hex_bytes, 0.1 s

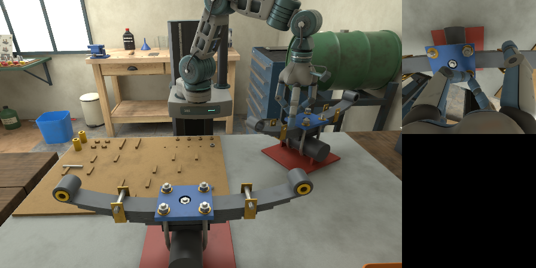R 294 314 752, 1 100 0, -94 1 34, 0, tips 0 -10 153, 98 0 155, 0 9 153, -98 0 156. Base. Camera 487, -1 46 89, 100 2 0

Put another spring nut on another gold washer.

800800800800800800FFF8007338808718007B580091A8DA7768007A7800800800
